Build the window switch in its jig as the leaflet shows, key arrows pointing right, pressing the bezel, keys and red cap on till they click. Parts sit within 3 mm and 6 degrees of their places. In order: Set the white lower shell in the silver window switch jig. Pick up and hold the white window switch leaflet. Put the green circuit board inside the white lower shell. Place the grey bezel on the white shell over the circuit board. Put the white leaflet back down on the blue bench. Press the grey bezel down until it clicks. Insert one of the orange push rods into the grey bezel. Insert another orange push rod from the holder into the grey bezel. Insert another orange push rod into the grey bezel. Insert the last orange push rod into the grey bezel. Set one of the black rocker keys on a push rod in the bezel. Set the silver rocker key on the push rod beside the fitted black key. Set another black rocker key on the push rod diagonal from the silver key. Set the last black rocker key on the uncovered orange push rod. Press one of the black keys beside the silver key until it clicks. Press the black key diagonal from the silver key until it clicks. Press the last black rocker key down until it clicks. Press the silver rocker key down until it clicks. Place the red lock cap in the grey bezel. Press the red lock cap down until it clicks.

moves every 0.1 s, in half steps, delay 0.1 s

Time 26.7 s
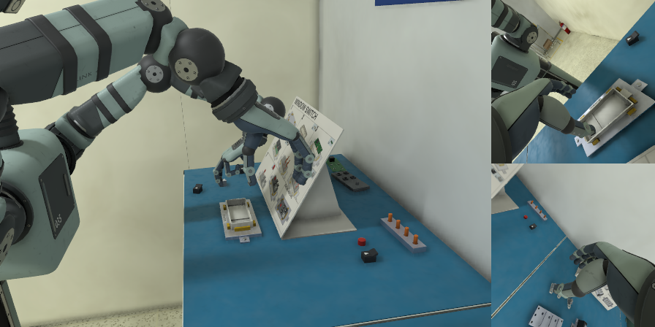C520 R507552385499600500599501513047t513509605i518569606m503570605r490569602e431508339 L488590491501600501599499514068t513501605i520420606m505421605r492466555e443523491

Rt501522496i500490499m500495499r500496500 L496402502
Rt500501500i500498500m500498500 L493416505500498500500e485482504
Rt500499500i500497500m500495500r500497500 L493442507500490500500
Rt500493501 L493470505500478500500
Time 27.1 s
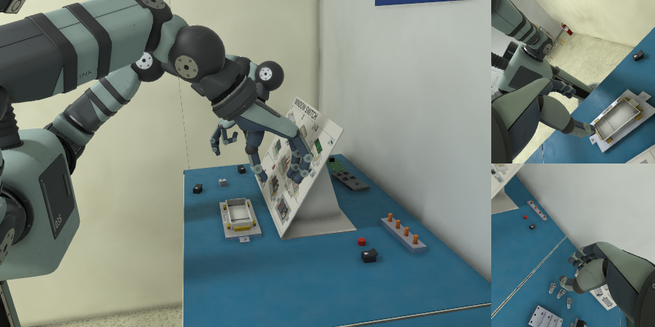C520 R507552385499600500599501513035t513517604i518564605m503566605r490566602e431508340 L488572491501600501599499517068t513501605i520420606m506421605r492466555e439518493

R498498502 L493492505500470500500
L496498504500466500500
L494498503500462500500
L491496505500462500500
